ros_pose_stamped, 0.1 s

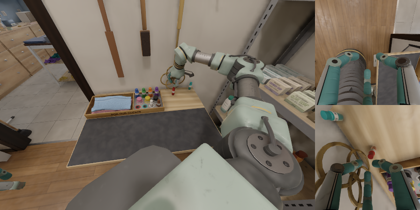R 537 -517 117, 27 -14 -95, -1 99 -15, 27, tips 0 -22 147, 18 11 146, -18 11 146. L 389 300 145, 18 1 -98, 98 1 18, 48, tips 0 32 147, 27 -16 147, -28 -16 147. Base. Head -36 46. Camera 90 -48 545, 56 -40 -72, -58 -81 0
right_pose: {position: {x: 0.5374, y: -0.5167, z: 0.1168}, orientation: {x: -0.016, y: 0.988, z: -0.074, w: 0.134}}
right_gripper: {position: 0.0271}
right_thumb: {thumb_x: 0.0000, thumb_y: -0.0224, thumb_z: 0.1469}
right_index: {index_x: 0.0180, index_y: 0.0107, index_z: 0.1464}
right_middle: {middle_x: -0.0185, middle_y: 0.0106, middle_z: 0.1460}
left_pose: {position: {x: 0.3895, y: 0.3004, z: 0.1452}, orientation: {x: 0.701, y: 0.708, z: 0.066, w: 0.062}}
left_gripper: {position: 0.0479}
left_thumb: {thumb_x: 0.0000, thumb_y: 0.0317, thumb_z: 0.1466}
left_index: {index_x: 0.0274, index_y: -0.0157, index_z: 0.1469}
left_middle: {middle_x: -0.0280, middle_y: -0.0164, middle_z: 0.1471}
base: {forward: 0.0000, left: 0.0000, turn_left: 0.000}
head: {pan: -0.621, tilt: 0.800}

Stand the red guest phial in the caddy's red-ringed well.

right_pose: {position: {x: 0.5368, y: -0.5197, z: 0.0981}, orientation: {x: -0.016, y: 0.988, z: -0.076, w: 0.137}}
right_gripper: {position: 0.0280}
right_thumb: {thumb_x: 0.0000, thumb_y: -0.0221, thumb_z: 0.1474}
right_index: {index_x: 0.0192, index_y: 0.0110, index_z: 0.1468}
right_middle: {middle_x: -0.0195, middle_y: 0.0111, middle_z: 0.1461}
left_pose: {position: {x: 0.3896, y: 0.3007, z: 0.1451}, orientation: {x: 0.701, y: 0.708, z: 0.065, w: 0.062}}
left_gripper: {position: 0.0480}
left_thumb: {thumb_x: 0.0000, thumb_y: 0.0319, thumb_z: 0.1466}
left_index: {index_x: 0.0274, index_y: -0.0155, index_z: 0.1470}
left_middle: {middle_x: -0.0272, middle_y: -0.0158, middle_z: 0.1470}
base: {forward: -0.0001, left: -0.0001, turn_left: 0.001}
